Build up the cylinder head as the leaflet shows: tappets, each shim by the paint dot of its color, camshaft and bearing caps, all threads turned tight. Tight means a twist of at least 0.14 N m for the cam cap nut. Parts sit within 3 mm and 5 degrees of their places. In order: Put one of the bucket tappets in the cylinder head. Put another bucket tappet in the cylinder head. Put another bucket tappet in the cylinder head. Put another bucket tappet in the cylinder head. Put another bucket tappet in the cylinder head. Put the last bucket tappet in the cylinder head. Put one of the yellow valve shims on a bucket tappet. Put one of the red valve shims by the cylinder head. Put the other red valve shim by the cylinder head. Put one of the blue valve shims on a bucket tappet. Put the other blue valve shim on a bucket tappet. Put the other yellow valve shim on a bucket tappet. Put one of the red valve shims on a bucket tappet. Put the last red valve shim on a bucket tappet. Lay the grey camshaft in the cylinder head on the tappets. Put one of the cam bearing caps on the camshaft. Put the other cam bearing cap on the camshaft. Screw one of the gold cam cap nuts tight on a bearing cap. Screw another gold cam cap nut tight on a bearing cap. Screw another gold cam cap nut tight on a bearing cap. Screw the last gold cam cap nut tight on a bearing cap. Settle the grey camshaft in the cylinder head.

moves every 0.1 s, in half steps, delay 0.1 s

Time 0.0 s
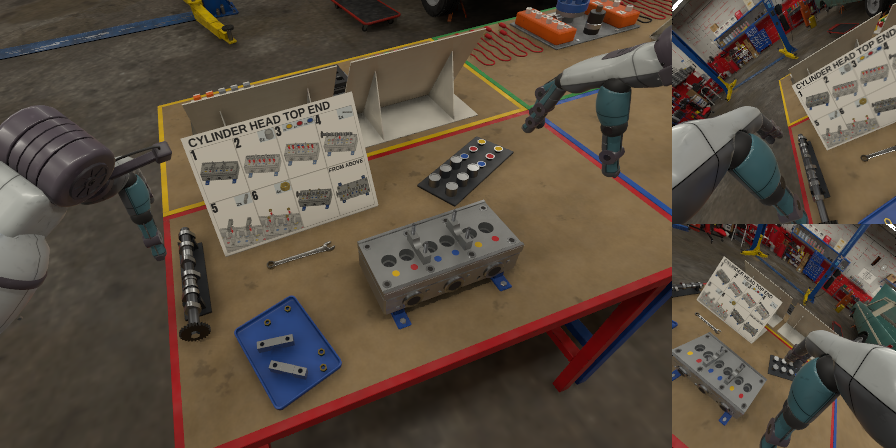C548 R587597378500600501451499587119t521486652i530630654m506630655e645627294 L414612362500600500549500413119t522514652i530370654m506370654e361601254

hold
Le498484492
Le498460483
Le497448476
Le500444475
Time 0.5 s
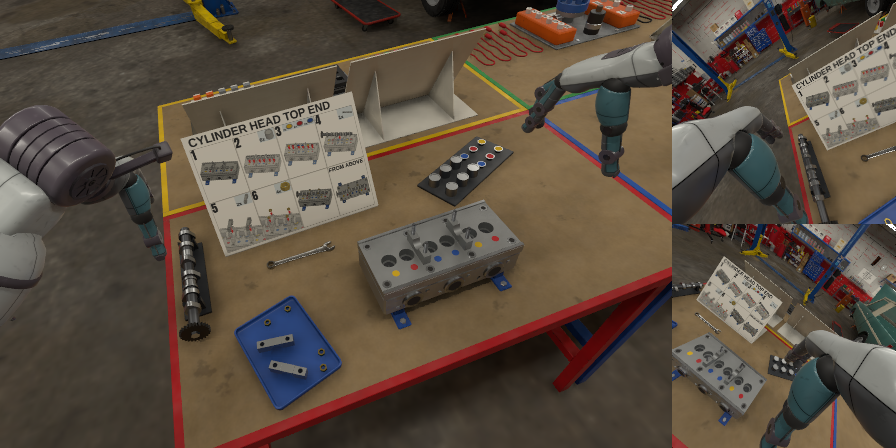C548 R587598378500600501451499587119t521486652i530630654m506630655e645627294 L414613362500600500549500413119t522514652i530370654m506370654e360594251

Le503440474
Le504444475
L500500500e507444474
Le510442473
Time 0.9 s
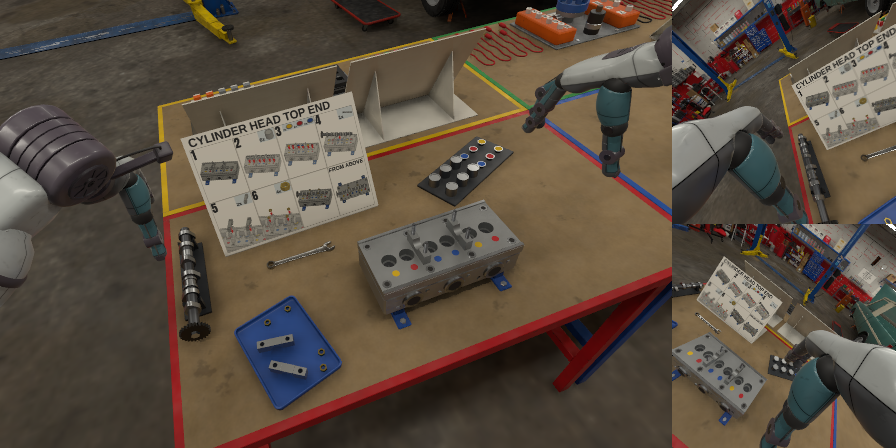C548 R587598378500600501451499587119t521486652i530630654m506630655e645627294 L415613362500600500549500413119t522514652i530370654m506370654e362582246

Le513442475
Le514446478
hold
hold
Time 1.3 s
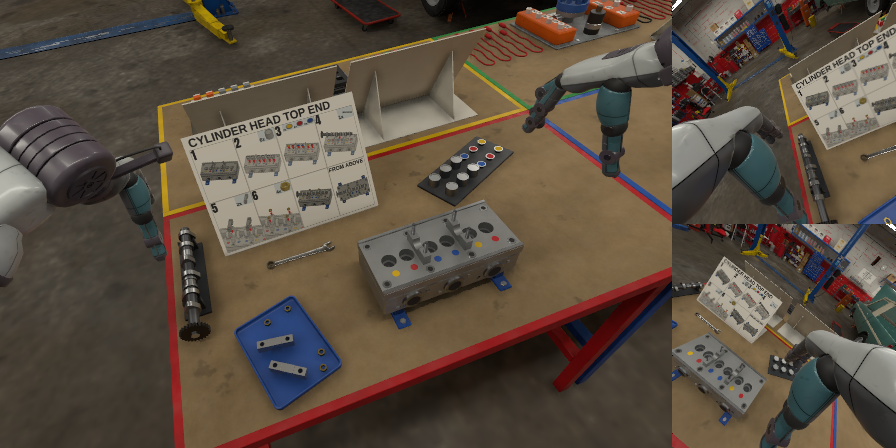C548 R587597378500600501451499587119t521486652i530630654m506630655e645627294 L415612362500600500549500413119t522514652i530370654m506370654e364572242

hold
hold
hold
L501472498e500506504
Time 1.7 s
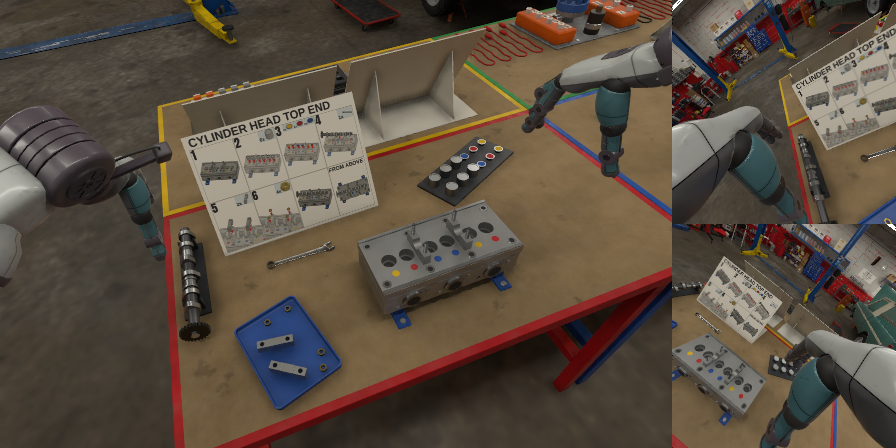C548 R587598378500600501451499587119t521486652i530630654m506630655e645627294 L414613363500600500549500413119t522514652i530370654m506370654e364572242

L500444500e503504506
L500438500
L500444500
L502444501e509500512
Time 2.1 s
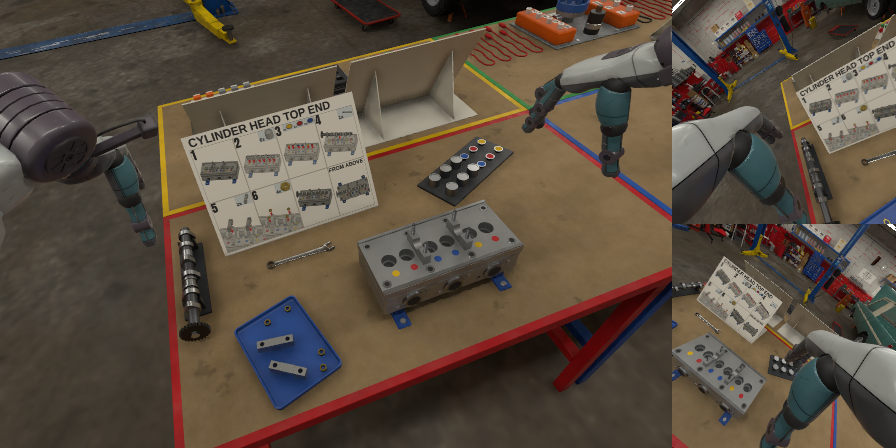C548 R587598378500600501451499587119t521486652i530630654m506630655e645627294 L414602362500600500549500413119t522514652i530370654m506370654e365571243

L502440501e510502515
L499442502
L500438500
L500432500
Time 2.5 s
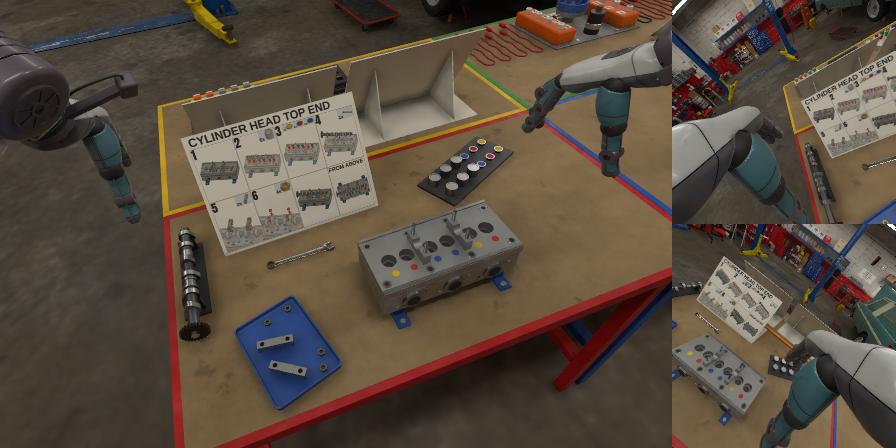C548 R587598378500600501451499587119t521486652i530630654m506630655e645627294 L414589362500600500549500413119t522514652i530370654m506370654e368570245

L500428500
L500454500e518476501
hold
hold
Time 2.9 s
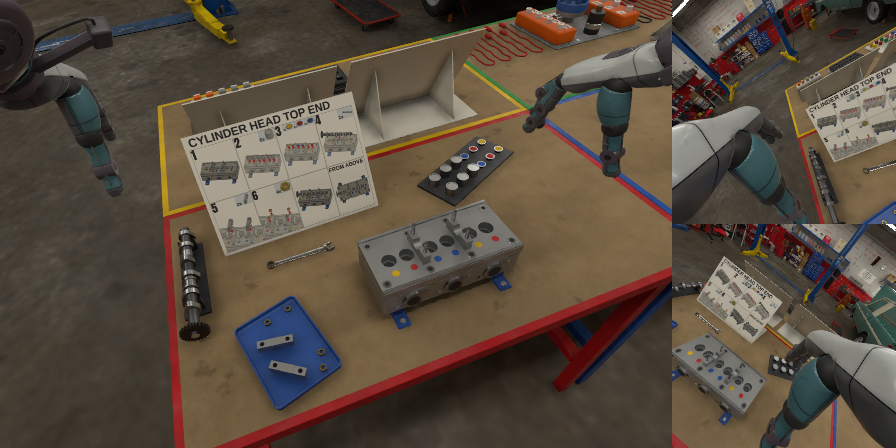C548 R587598378500600501451499587119t521486652i530630654m506630655e645627294 L415577362500600500549500413119t522514652i530370654m506370654e372565246

hold
hold
hold
B500499500
B501497499
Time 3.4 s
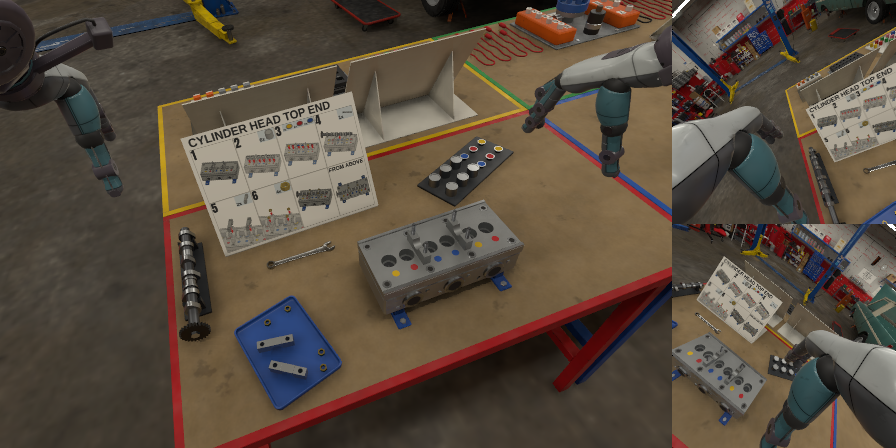C548 R587598378500600501451499587119t521486652i530630654m506630655e645627294 L414578362500600500549500413119t522514652i530370654m506370654e372564246

B501493498
B502488496
B503484495
B503481495
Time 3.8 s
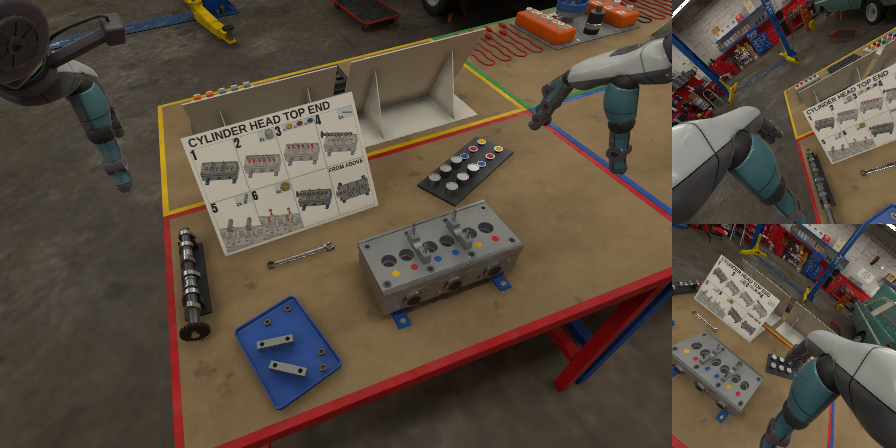C548 R592597380500600501452499588119t521486652i530630654m506630655e650627295 L420577366500600500548500412119t522514652i530370654m506370654e376564250

B504478494
B504475493
B505473492
B505470491
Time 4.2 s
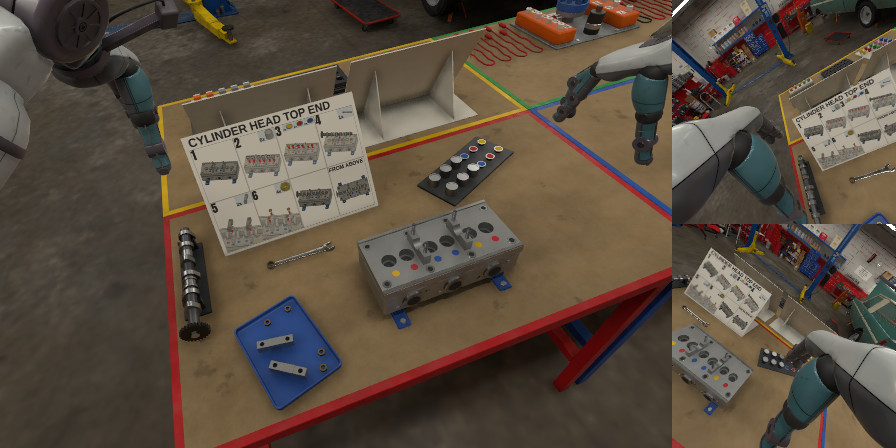C548 R605597385500600501454499589119t521486652i530630654m506630655e660627299 L432578375500600500546500411119t522514652i530370654m506370654e386564259

B506467490
B506465490
B506464489
B506463489
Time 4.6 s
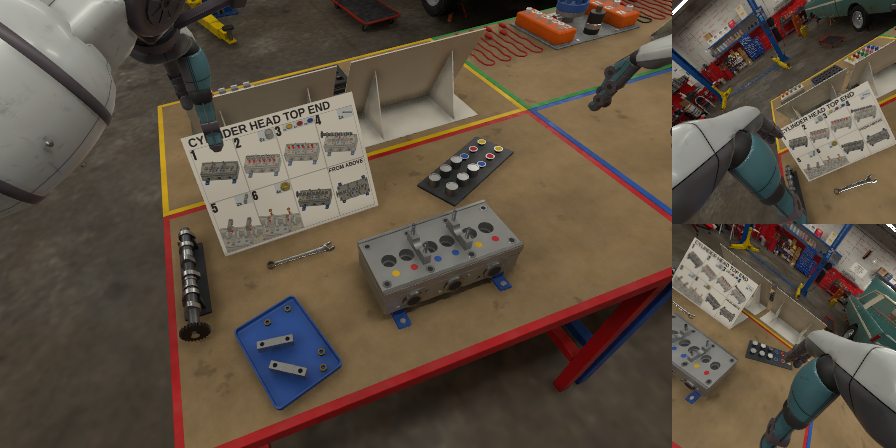C548 R623598391500600501457499590119t521486652i530630654m506630655e676627304 L450578387500600500543500410119t522514652i530370654m506370654e401564273

B507462489
B507462489
B506462489
B506462489
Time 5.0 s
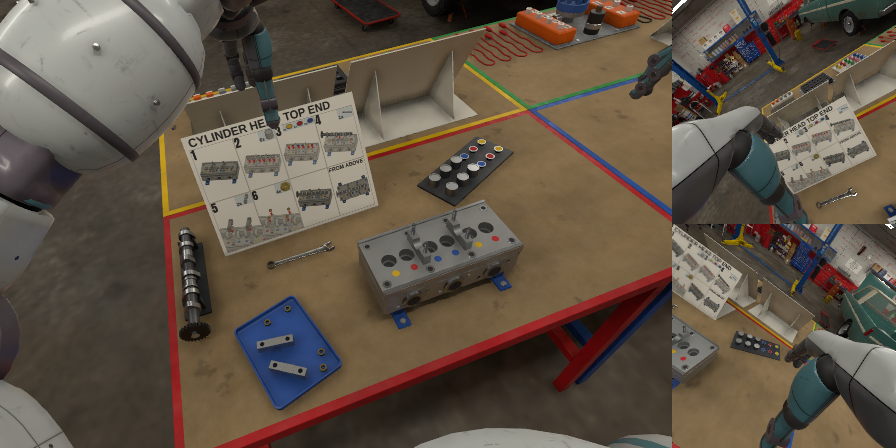C548 R641598397500600501460499592119t521486652i530630654m506630655e689627307 L468578397500600500540500409119t522514652i530370654m506370654e413564283

B506463489
B506464489
B506466490
B506468490
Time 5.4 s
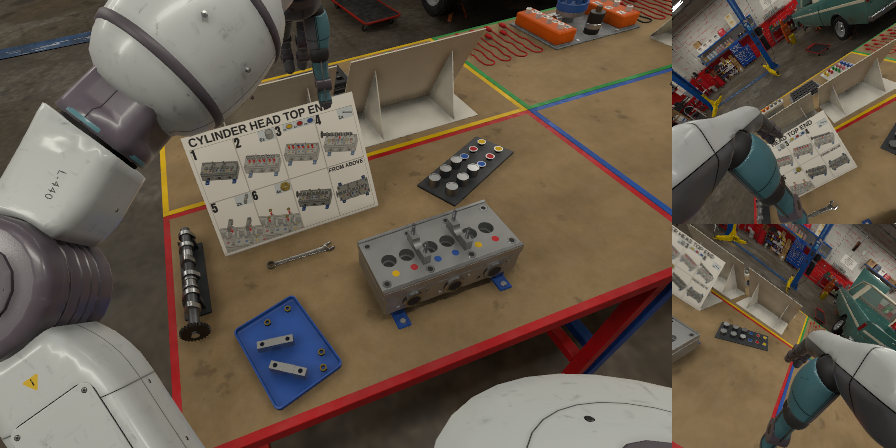C548 R663598403500600501463499593119t521486652i530630654m506630655e710627312 L490577410500600500537500407119t522514652i530370654m506370654e433564300

B505470491
B505472492
B504475493
B504479494
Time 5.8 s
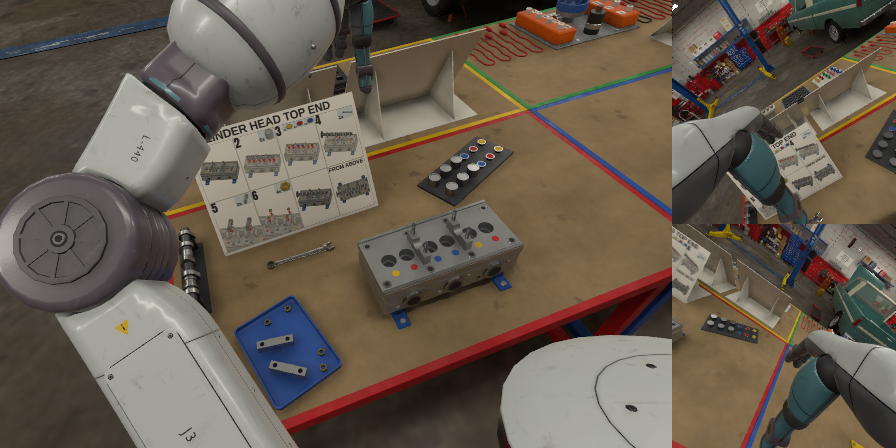C548 R679598407500600501465499594119t521486652i530630654m506630655e723627315 L506578418500600500535500406119t522514652i530370654m506370654e446564309

B503482495
B503485496
B502489497
B501493498
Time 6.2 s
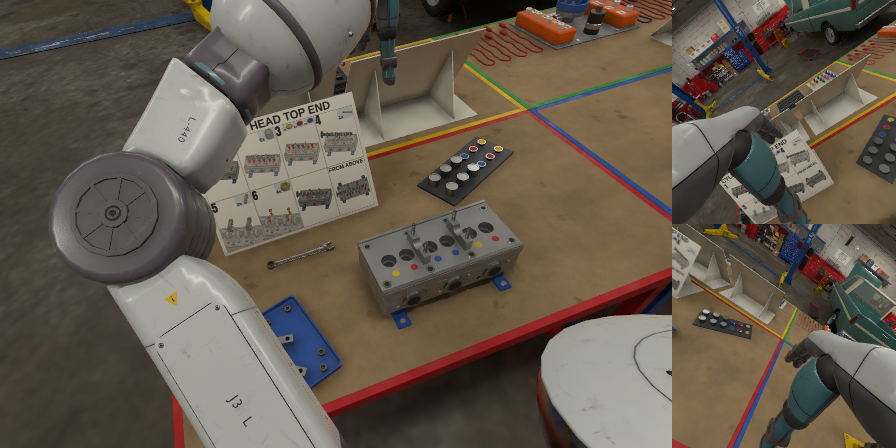C548 R687598409500600501467499594119t521486652i530630654m506630655e730627316 L514578422500600500533500406119t522514652i530370654m506370654e453564314

hold
hold
hold
hold
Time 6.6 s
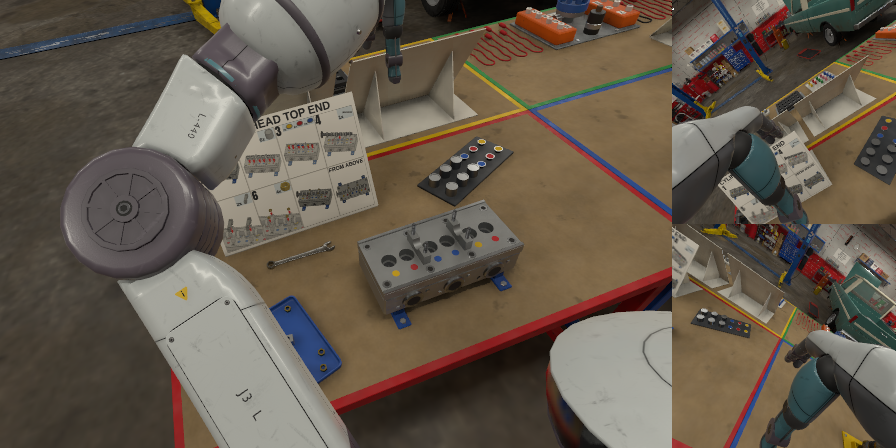C548 R687597409500600501467499594119t521486652i530630654m506630655e730627316 L515577422500600500533500406119t522514652i530370654m506370654e454564315

hold
hold
hold
hold
